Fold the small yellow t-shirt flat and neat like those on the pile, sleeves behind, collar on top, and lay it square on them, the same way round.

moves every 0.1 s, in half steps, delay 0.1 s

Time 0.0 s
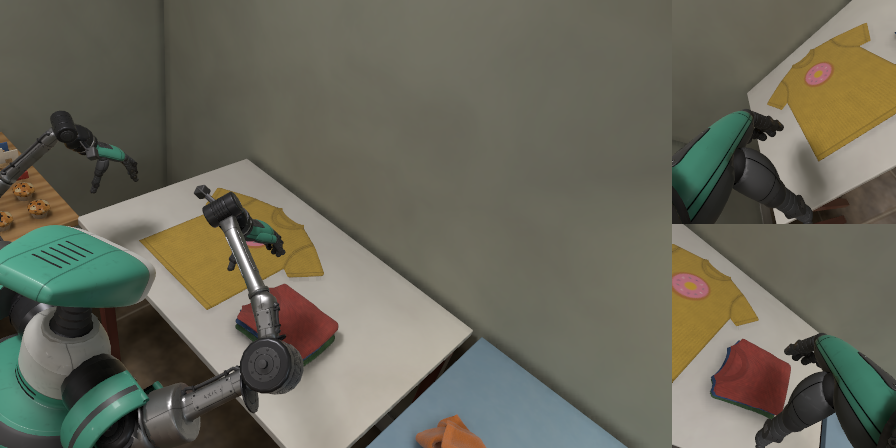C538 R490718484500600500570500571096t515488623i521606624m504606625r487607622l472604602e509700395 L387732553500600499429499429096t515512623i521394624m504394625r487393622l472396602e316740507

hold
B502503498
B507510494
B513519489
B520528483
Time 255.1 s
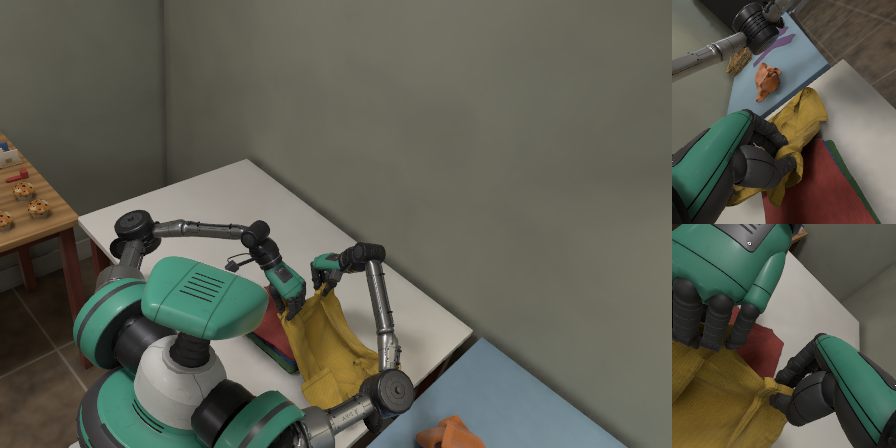C538 R537756503500600500421500561003t515529624i521547624m504547625r487548621l472549609e573742416 L516758479514599501421510561000t518455623i520438624m505447628r487449622l473447610e415740515

R536464470502500502500 L532462472496500496500
R538466470 L534464472496500496500
R536470472500500502500 L536466472496500496500e538480502
R534470474502500502500 L536468472498500496500
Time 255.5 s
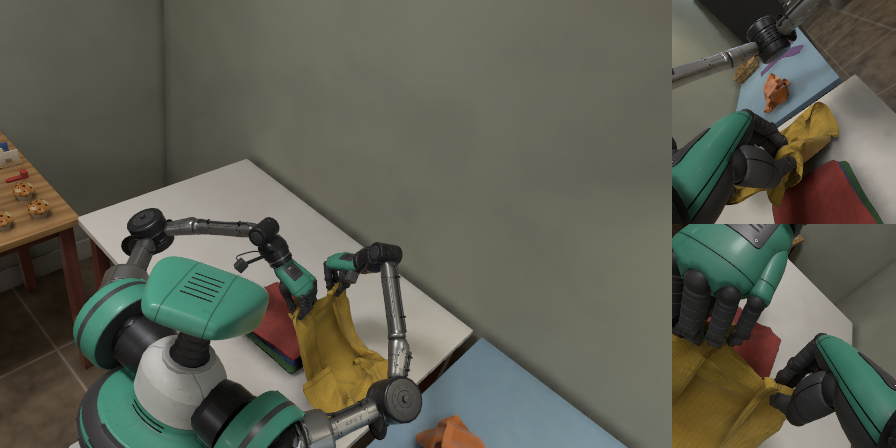C538 R545748497498600502421498561003t515529624i521547624m504547625r487548621l472549609e577740411 L523750473516599498422514561000t518455623i520438624m505447628r487449622l473447610e423737516

R534474474502500504500e512490476 L534470472498500496500
R534474474502500504500e512490476 L534472470
R532478474502500504500e510496480 L534472470
R530482476502500504500e510500480 L534476472
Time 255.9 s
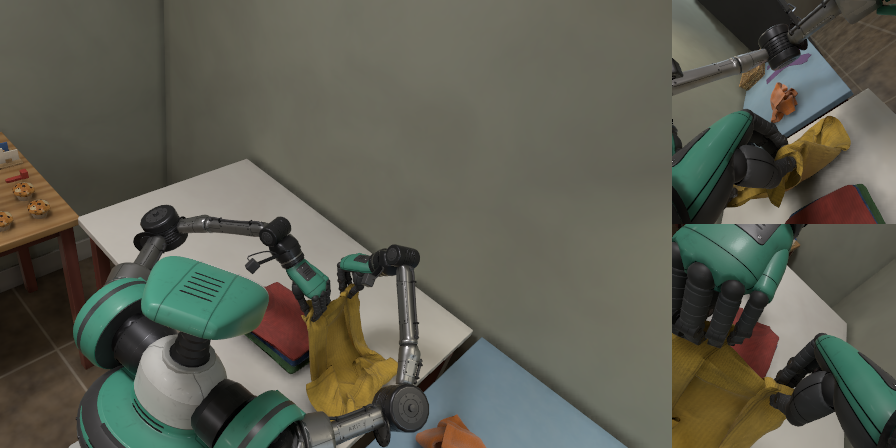C538 R552742491496600504421494561003t515529624i521547625m504548626r487548621l472549609e579738406 L530744467519598497422517561000t518455623i520438624m505447628r487449622l473447610e432733515

R528482480502500504500e508496482 L534478476
R526486482502500504500e508496482 L530482476
R522488482e506498486 L526482478
R518490484502500502500 L522486482
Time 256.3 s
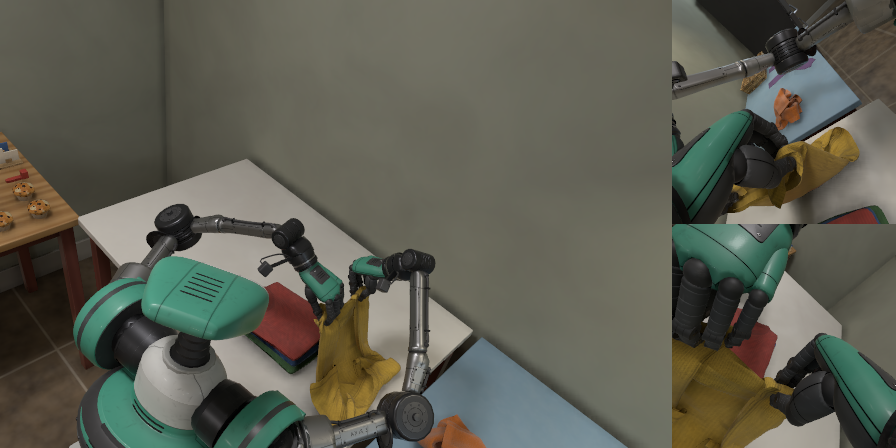C538 R558739486493600506421491561003t515530624i521547625m504548626r487548621l472549609e581738402 L537739461518598497422517561000t518455623i520438624m505447628r487449622l473447610e441729513

R510494492 L514492490
hold
hold
R498498500 L498498500
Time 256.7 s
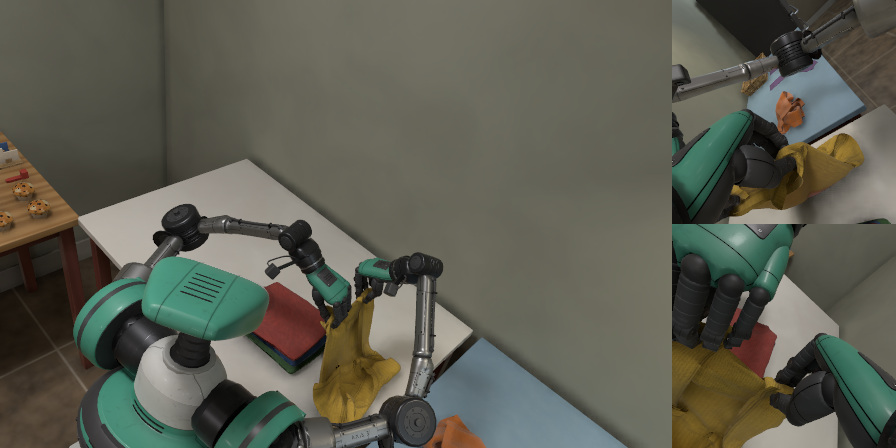C538 R560737484492599507422489561003t515530624i521547625m504548626r487548621l472549609e582738400 L541738459518598497422517561000t518455623i520438624m505447628r487449622l473447610e445727512

hold
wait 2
L498498498
hold
hold
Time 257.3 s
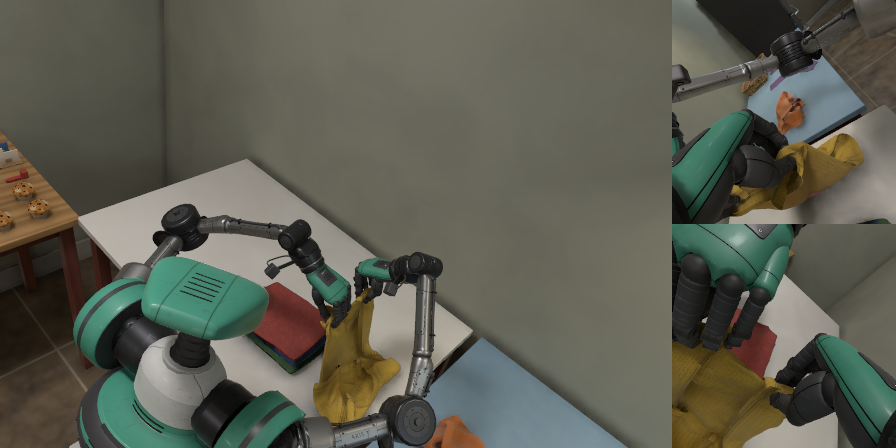C538 R560737484492599507422489561003t515530624i521547625m504548626r487548621l472549609e582738400 L540737459519598497422517560000t518455623i520438624m505447628r487449622l473447610e445727512

hold
L500500500
hold
R500496500 L500498498
R500488500e494496504 L498490498e502502498
R498480498e490492506 L498480498500500498500e504502494
R496472496e488482506 L498470496e504492490
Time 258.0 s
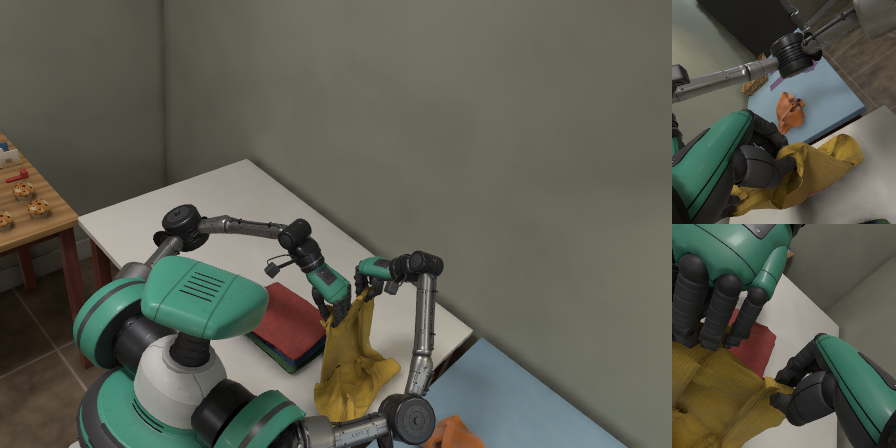C538 R560736484492599507422489561003t515530624i521547625m504548626r487548621l472549609e581738401 L540736459519598497422517560000t518455623i520438624m505447628r487449622l473447610e445727512

R498466496500500498500e486472504 L498466496e502482488
R500456498e484462504 L498458498e500474486
R500452500e482458504 L498454498e502470484
R498450500e482456506 L498450500e504468484
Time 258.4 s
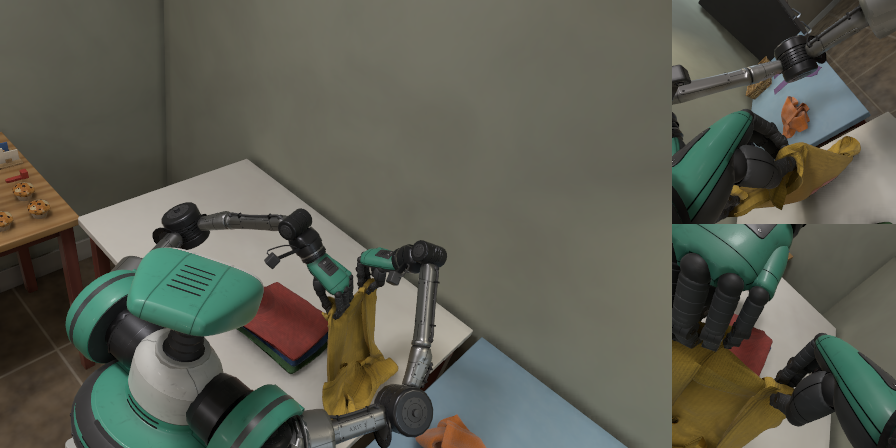C538 R560727484492599507421490561003t515530624i521547625m504548626r487548621l472549609e578732402 L540727458520598497422518561000t518455623i520438624m505447628r487449622l473447610e446724509

R498456500e484458502 L500456500e500466484
R500458500e484458500 L500458500e498466486
R500458500e484458500 L500460500e498466486
R500458500e486458500 L498458500e498464486
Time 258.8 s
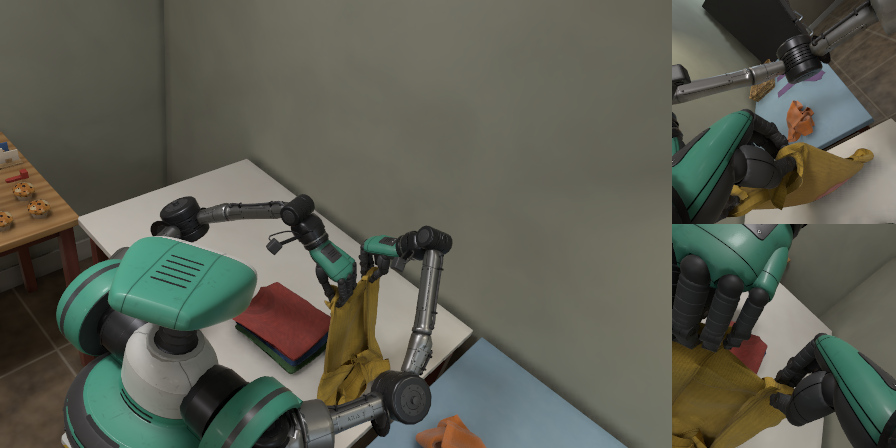C538 R560717484492599507421490561003t515530624i521547625m504548626r487548621l472549609e575722403 L540718458520598497422518561000t518455623i520438624m505447628r487449622l473447610e446716506

R500464500e488462498 L500464500e496466488
R500468500e488464498 L500466500e498470488
R500466500e488462498 L500466500e498470488
R500462500e488460498 L500462500e498466488
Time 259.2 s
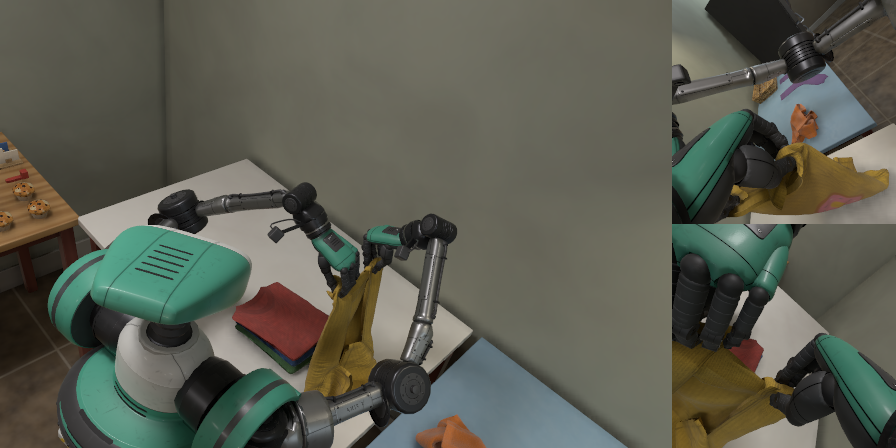C538 R560711484492599507421490561003t515530624i521547625m504548626r487548621l472549609e572714403 L540711458519598497422518561000t518455623i520438624m505447628r487449622l473447610e446709503

R500462500e488460500 L498462498e498466488
R500462500e488460500 L498462498e498466488
R500462500e488460500 L500462500e498466488
R500462500e488458500 L500462500e500464488
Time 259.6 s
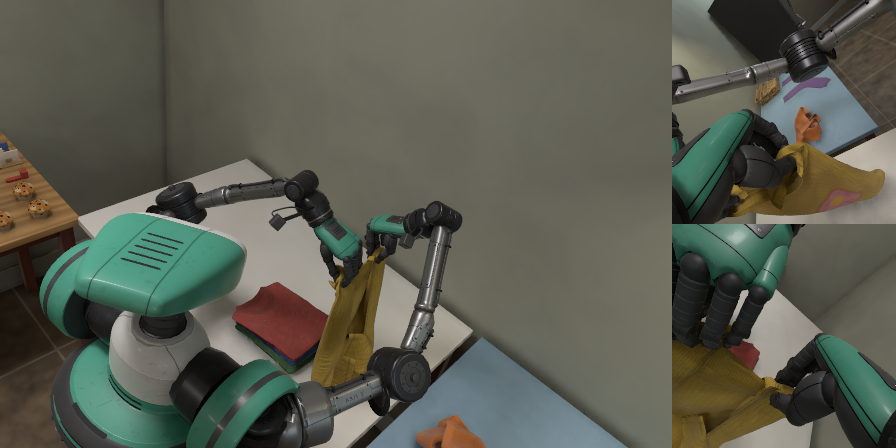C538 R560701484492599507421490561003t515530624i521547625m504548626r487548621l472549609e569705403 L540702458520598497422518561000t518455623i520438624m505447628r487449622l473447610e445702501

R500462500e488458500 L500462500e498464490
R500460500e488458500 L500462500e498464490
R498458500e488456502 L500458500e500464490
R500458500e488456500 L500458500e500464490
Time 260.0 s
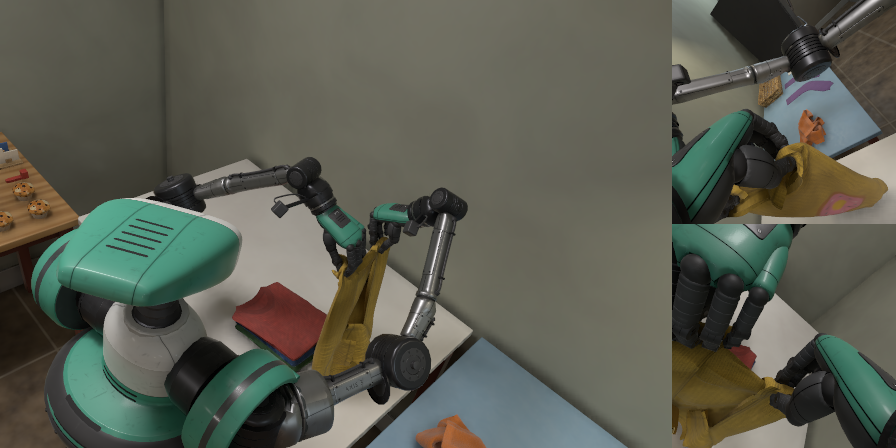C538 R560693484492599507421490561003t515530624i521547625m504548626r487548621l472549609e566696403 L540693458520598497422518561000t518455623i520438624m505447628r487449622l473447610e445694499

R500458500e490454500 L500458500e500462490
R500460500e490456500 L500462500e500462492
R500460502e490456502 L500460500e500464492
R500462502e490458502 L500462500e500466492
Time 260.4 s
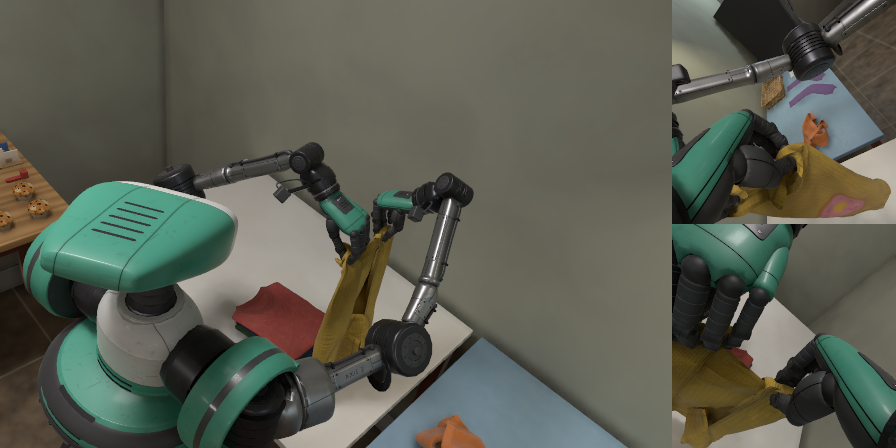C538 R560684484492599507421490561003t515530624i521547625m504548626r487548621l472549609e564686403 L540685458520598497423518561000t518455623i520438624m505447628r487449622l473447610e445686497

R500458500e490456502 L500458502e502462492
R500456500e490454502 L500454502e502460492
R500456500e492454502 L498456500e502460492
R500456500e492454502 L498458498e502462492
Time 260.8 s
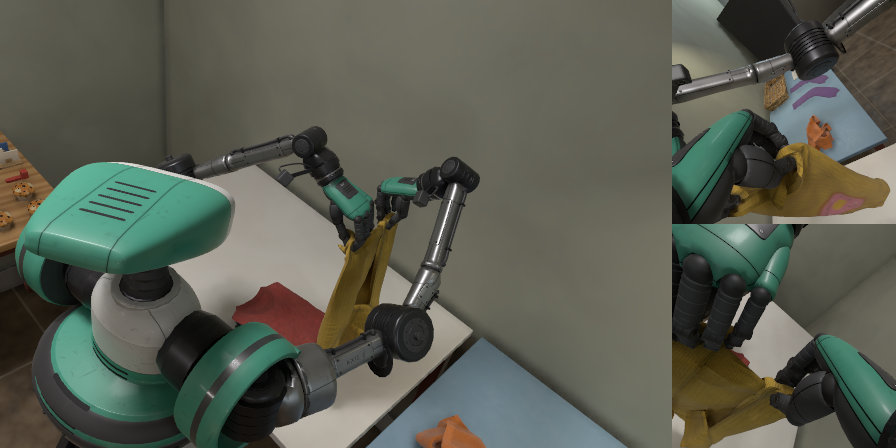C538 R560675484492599507421490561003t515530624i521547625m504548626r487548621l472549609e562677404 L540675459520598497422518561000t518455623i520438624m505447628r487449622l473447610e445678495

R500458500e492456502 L500456500e504462494
R500458500e492456504 L500456500e504462494
R500460500e492458504 L500460500500498502500e504464494
R500462502e494460504 L500464500e504466494
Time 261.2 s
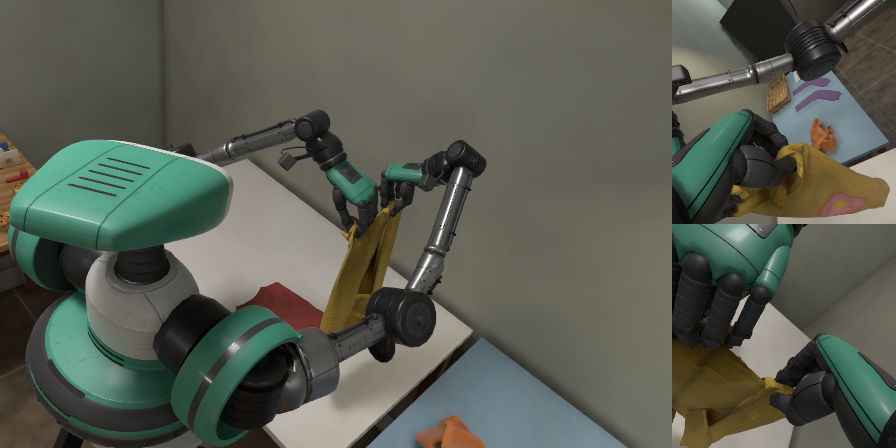C538 R560666484492599507421490561003t515530624i521547625m504548626r487548621l472549609e560667405 L540666458520598497422518561000t518455623i520438624m505447628r487449622l473447610e446670493

R500470500e496468502 L500470500e502474496
R500478500e496478502 L500478500e502484496
R500486500e496488504 L500486500e506494496
Re496496506 L500492500e506504496
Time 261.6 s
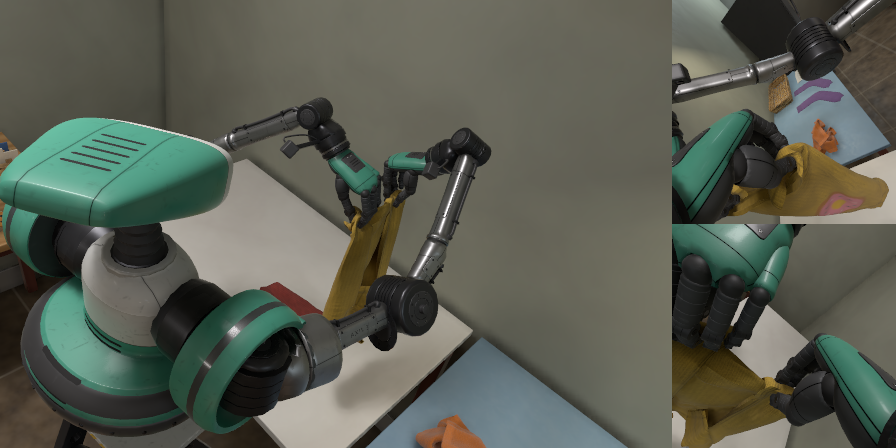C538 R560660484492599507421490561003t515530624i521547625m504548626r487548621l472549609e559660405 L540660459519598497422517560000t518455623i520438624m505447628r487449622l473447610e446664492

Le504506498
R500496500500500502500
hold
hold
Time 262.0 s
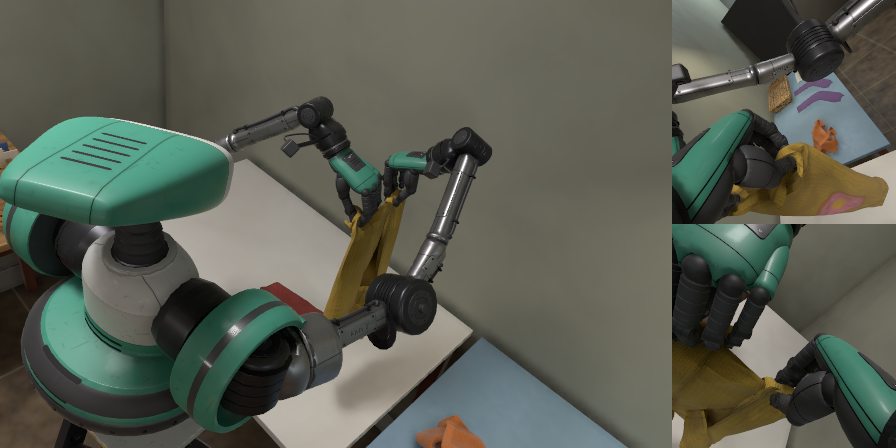C538 R560660484491599507422489561003t515530624i521547625m504548626r487548621l472549609e559660406 L540660459519598497422517560000t518455623i520438624m505447628r487449622l473447610e447665492

hold
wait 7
B501504500
B502511501
B503519502
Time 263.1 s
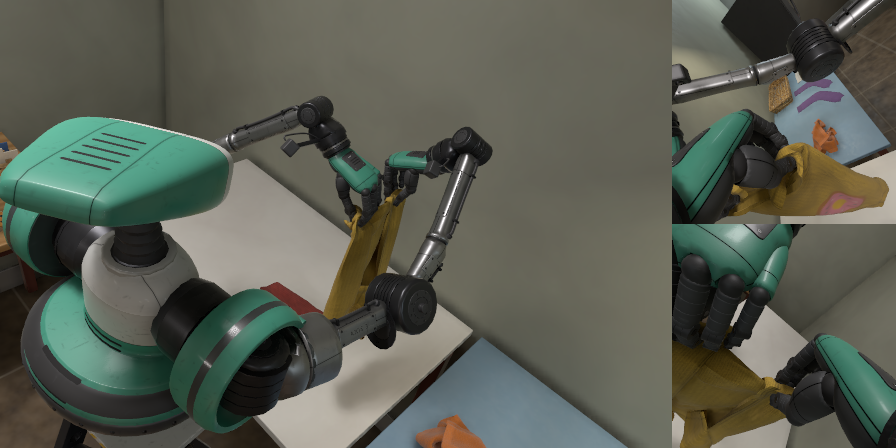C538 R560660484491599507422489561003t515530624i521547625m504548626r487548621l472549609e558660406 L540660459519598497422517560000t518455623i520438624m505447628r487449622l473447610e447665492

B504526503
L490498508498500498500 B505533503
B507540503
B508547504
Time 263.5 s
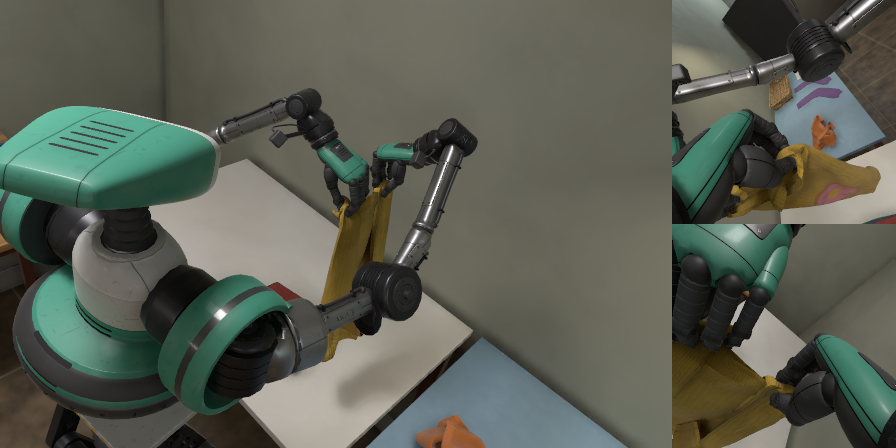C538 R552660493491599507421489560003t515530624i521547625m504548626r487548621l472549609e551660414 L533660467519598497421517560000t518455623i520438624m505447628r487449622l473447610e439665500

B509552505
B509556505
L494498504 B510560505
B510564505
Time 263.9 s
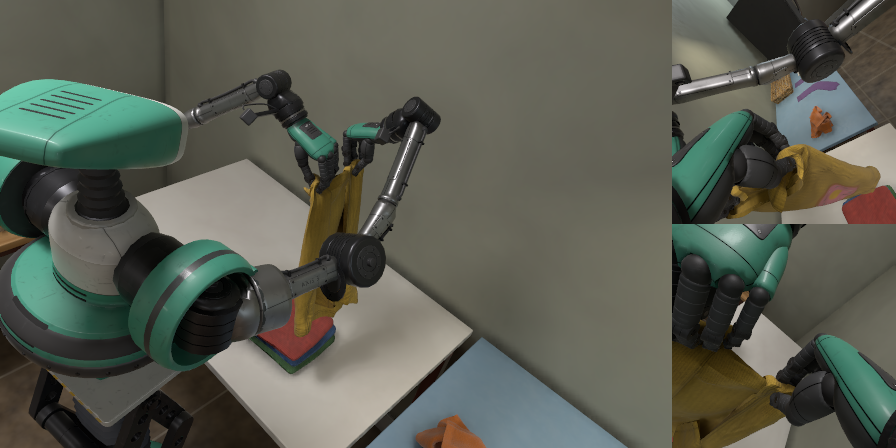C538 R536660510491599507420489559003t515530624i521547625m504548626r487548621l472549609e536660432 L517660484519598497421517559000t518455623i520438624m505447628r487449622l473447610e422665515

B510567506
B511568506
B511568506
B511568506
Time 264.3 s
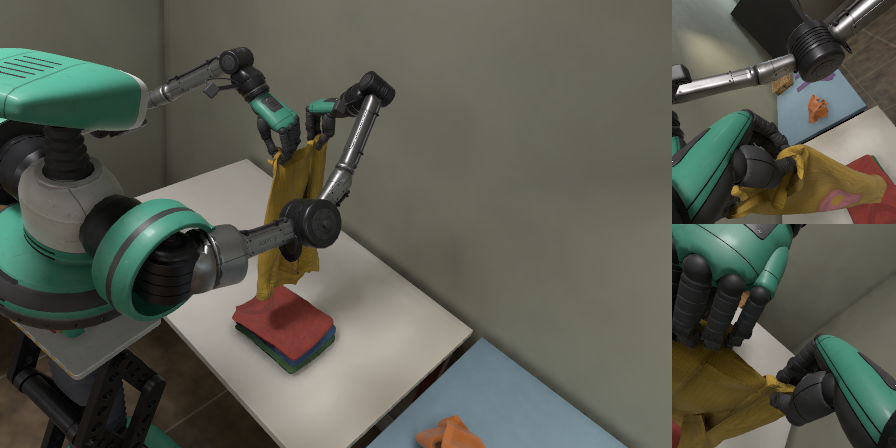C538 R513660532491599506419489558003t515530624i521547625m504548626r487548621l472549609e515660454 L494660506519598497420517557000t518455623i520438624m505447628r487449622l473447610e400665535

B511567506
B511565506
B510561506
B509558505
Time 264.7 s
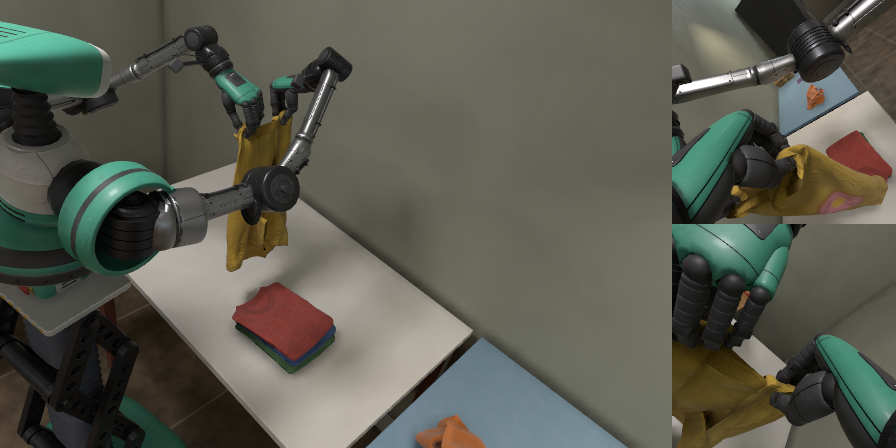C538 R491660555491599506418489557003t515530624i521547625m504548626r487548621l472549609e494660476 L472660528519598497419518556000t518455623i520438624m505447628r487449622l473447610e377665556

B509553504
B508548504
B507542504
B506536503
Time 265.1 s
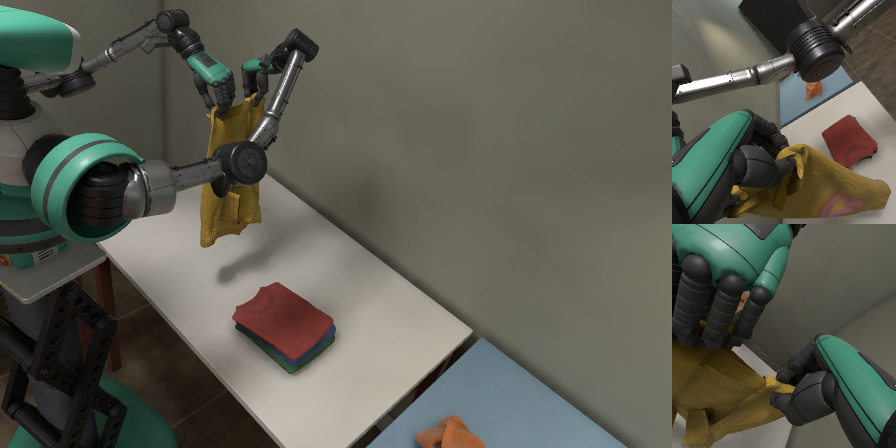C538 R472660572491599506417489555003t515530624i521547625m504548626r487548621l472549609e476660493 L454660545520598498418518555000t518455623i520438624m505447628r487449622l473447610e359665571

B505529503
B503521502
B502513501
hold
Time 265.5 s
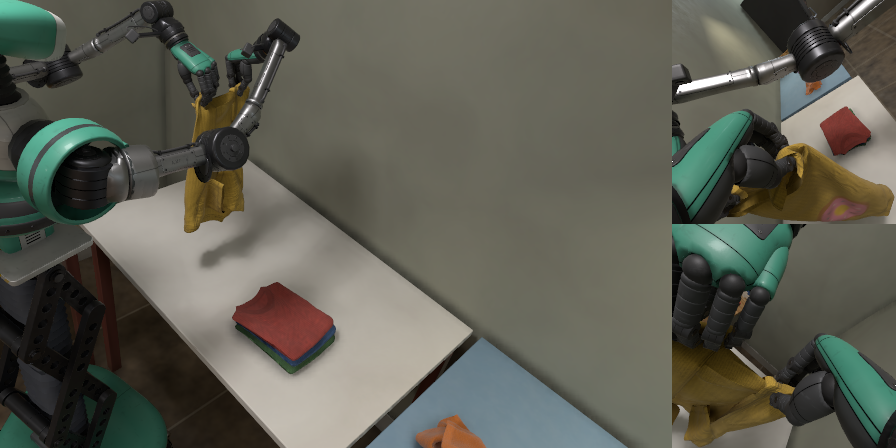C538 R461660582491599506417490555003t515530624i521547625m504548626r487548621l472549609e466660503 L443660555520598498418518554000t518455623i520438624m505447628r487449622l473447610e348665580

hold
hold
hold
hold
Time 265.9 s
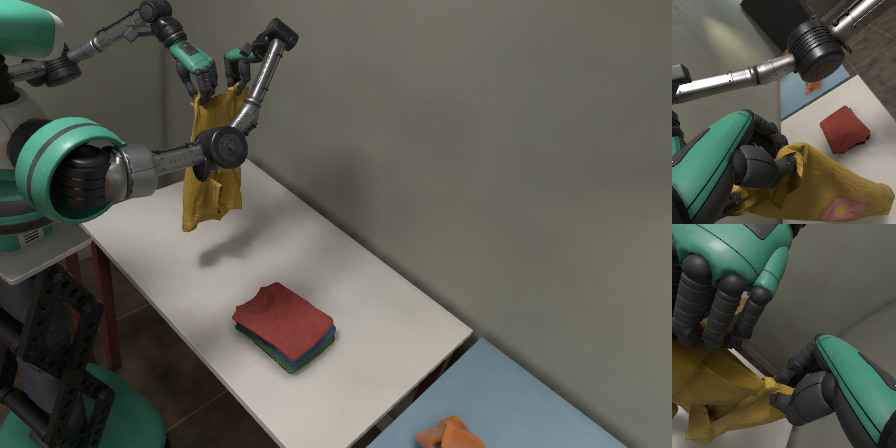C538 R461660582491599506417489555003t515530624i521547625m504548626r487548621l472549609e465660504 L443660555519598498418517554000t518455623i520438624m505447628r487449622l473447610e347665581

hold
hold
hold
hold
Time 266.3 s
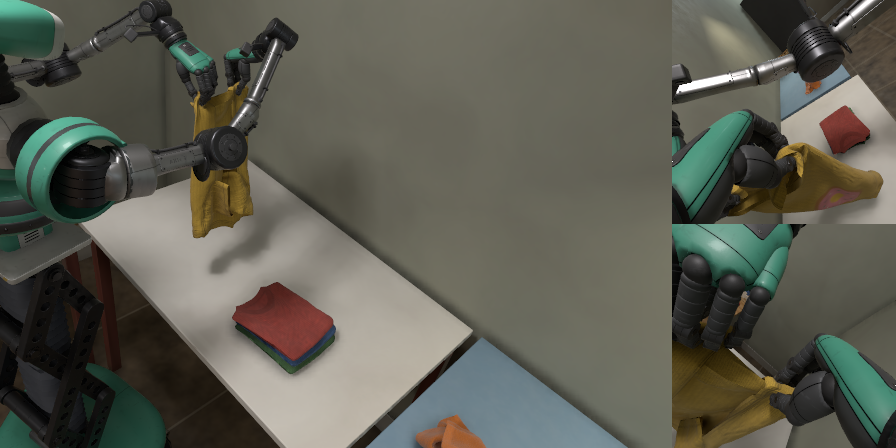C538 R460660583491599506417489555003t515530624i521547625m504548626r487548621l472549609e465660504 L443660555520598498418518554000t518455623i520438624m505447628r487449622l473447610e347665581

hold
hold
hold
hold
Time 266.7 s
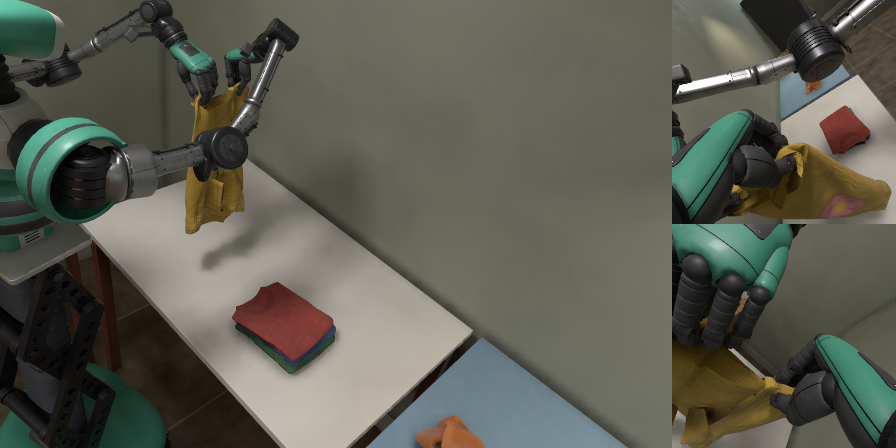C538 R461660582491599506417489555003t515530624i521547625m504548626r487548621l472549609e465660504 L443660555519598498418517554000t518455623i520438624m505447628r487449622l473447610e347665581

hold
hold
hold
hold
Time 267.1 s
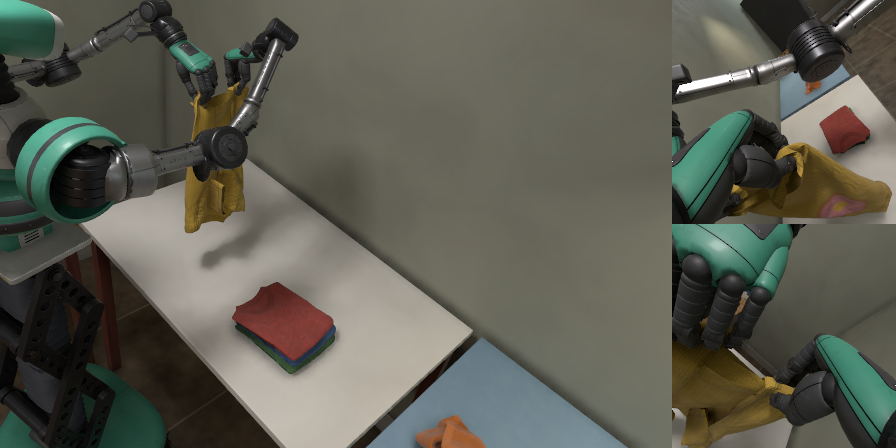C538 R461660582491599506417489555003t515530624i521547625m504548626r487548621l472549609e465660504 L443660555519598498418518554000t518455623i520438624m505447628r487449622l473447610e347665581

hold
hold
hold
hold
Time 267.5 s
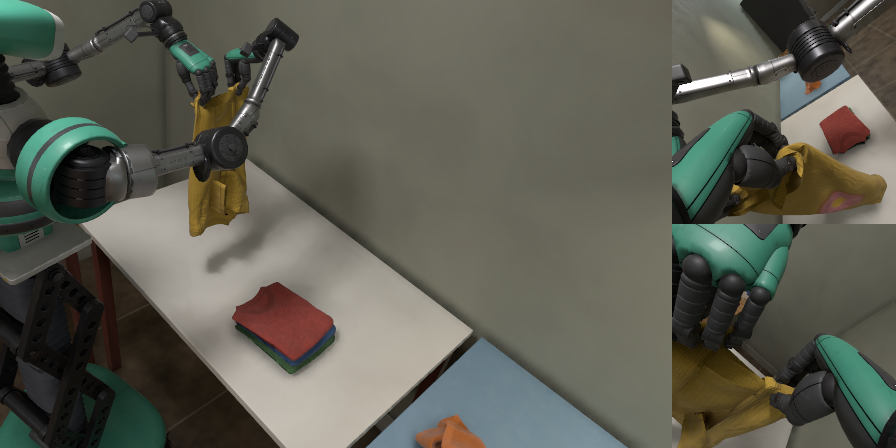C538 R461660582491599506417489555003t515530624i521547625m504548626r487548621l472549609e465660504 L443660555519598498418517554000t518455623i520438624m505447628r487449622l473447610e347665581

hold
hold
hold
hold
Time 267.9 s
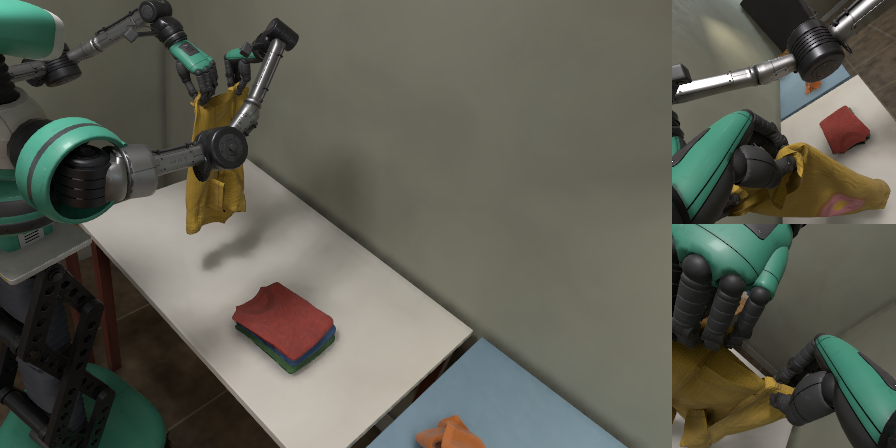C538 R461660582491599506417489555003t515530624i521547625m504548626r487548621l472549609e465660504 L443660555519598498418517554000t518455623i520438624m505447628r487449622l473447610e347665581

hold
hold
hold
hold
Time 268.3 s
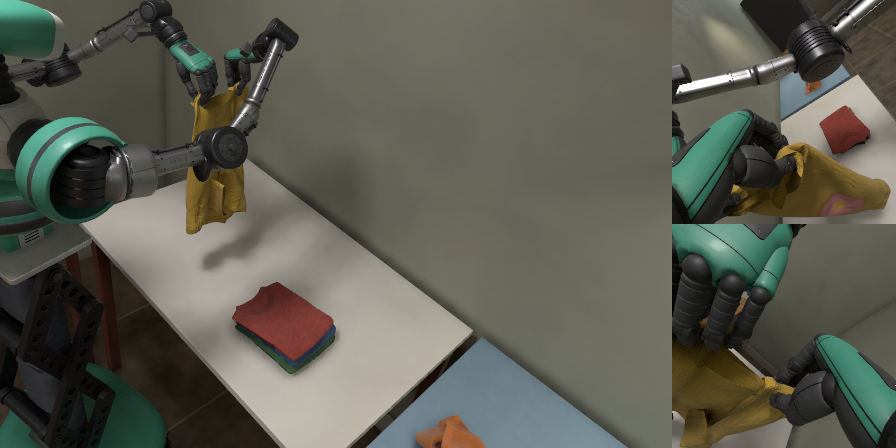C538 R461660582491599506417489555003t515530624i521547625m504548626r487548621l472549609e465660504 L443660555519598498418517554000t518455623i520438624m505447628r487449622l473447610e347665581

hold
hold
hold
hold
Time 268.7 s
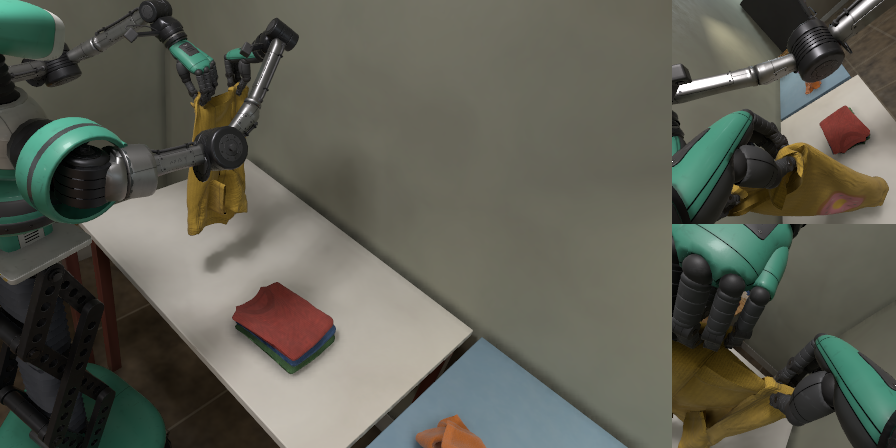C538 R461660582491599506417489555003t515530624i521547625m504548626r487548621l472549609e465660504 L443660555519598498418517554000t518455623i520438624m505447628r487449622l473447610e347665581

hold
hold
hold
hold
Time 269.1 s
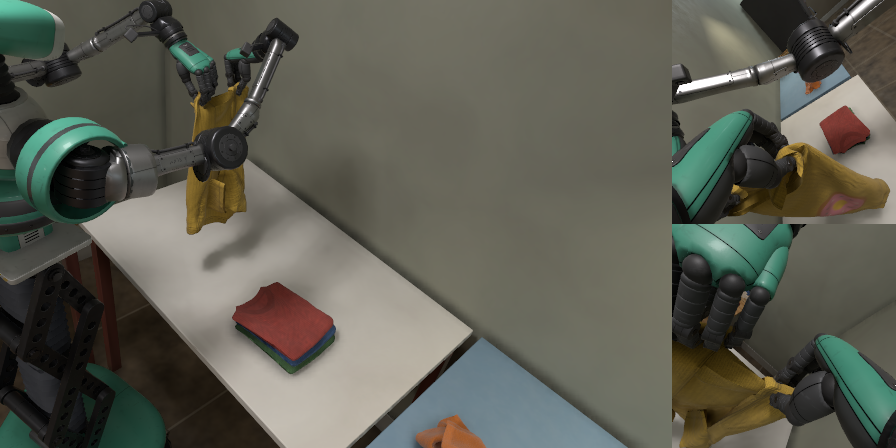C538 R461660582491599506417489555003t515530624i521547625m504548626r487548621l472549609e465660504 L443660555519598498418517554000t518455623i520438624m505447628r487449622l473447610e347665581

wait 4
R510504490 L510504492
R522508482500502500500 L520508484500502502500
R530512476 L526512478502504502500
R532514474500502500500e522510472 L528514476502504502500
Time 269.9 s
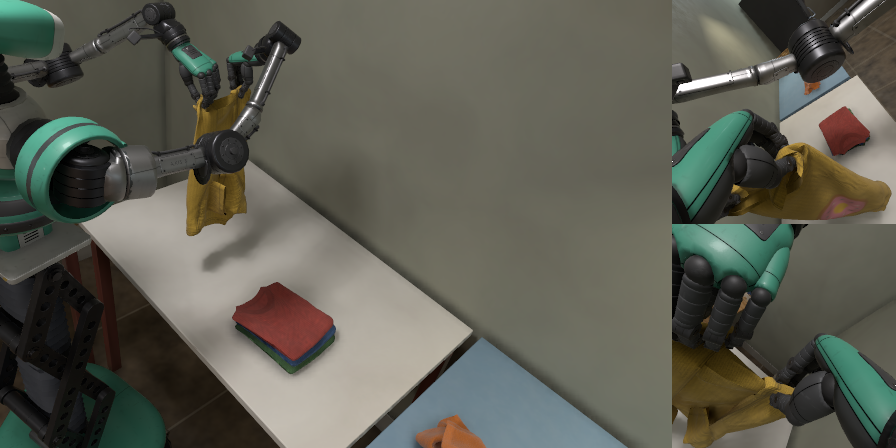C538 R463661580491599506417489555003t515530624i521547625m504548626r487548621l472549609e467661502 L445661553519598498418517555000t518455623i520438624m505447628r487449622l473447610e349665580

R534516472500504500500e526510466 L530518476502502502500
R534516472e524508470 L530518474502502502500
R534520472500504500500 L532518474502504502500
R534522470 L532520474502504502500
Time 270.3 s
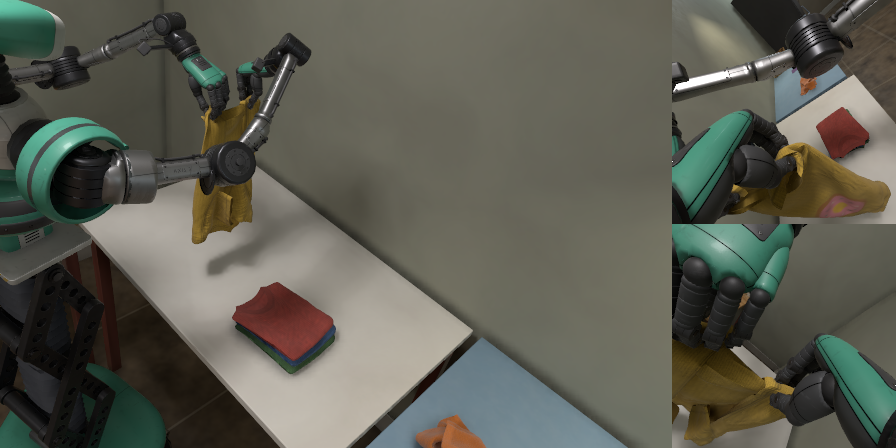C538 R471665574491599506419489557003t515530624i521547625m504548626r487548621l472549609e471664496 L452665548517599499419514557000t518455623i520438624m505447628r487449622l473447610e354664577

R538524470498504500500 L534524474502504502500
R538526470498504500500 L534526472502504502500
R536528472500504500500 L534528474502504504500
R534528472500504500500 L534530474502504504500
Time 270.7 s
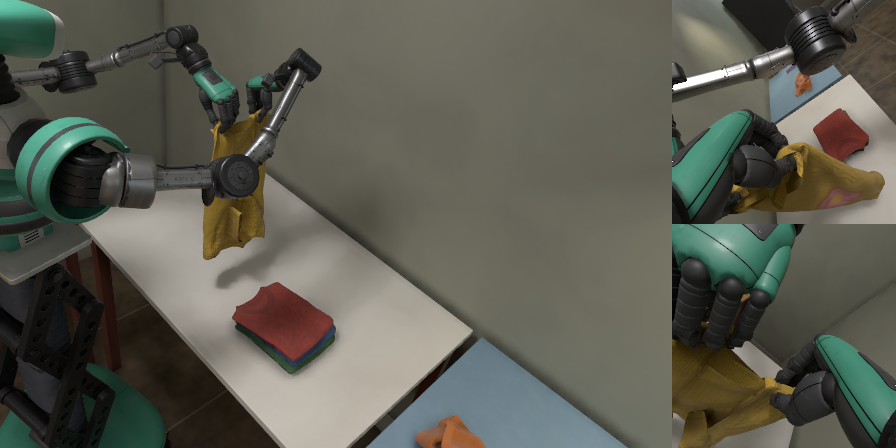C538 R478670568491599506420489560003t515530624i521547625m504548626r487548621l472549609e475668490 L459670542515599500421512560000t518455623i520438624m505447628r487449622l473447610e360664573

R536530472 L534530472e524492484
R536534472 L534534472502500502500e518484488
R536536474502500502500 L536534472e520476488
R536538474 L536538474e520476488
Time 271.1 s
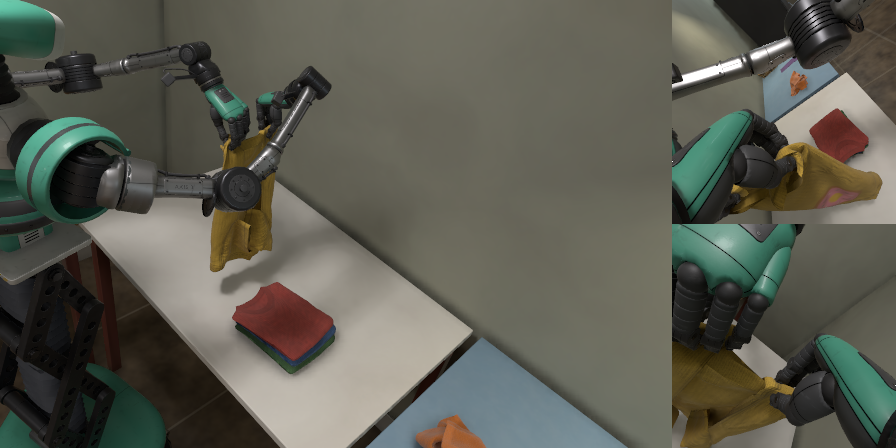C538 R486678561491599507421489561003t515530624i521547625m504548626r487548621l472549609e477671484 L466678536512599502421509561000t518455623i520438624m505447628r487449622l473447610e366663569

R530540478502500502500 L530540476502500502500e516478488
R522540482 L522540482e514484490
R510540492500500502500 L510538492e502488500
R498542500 L498542502502500502500e494492506
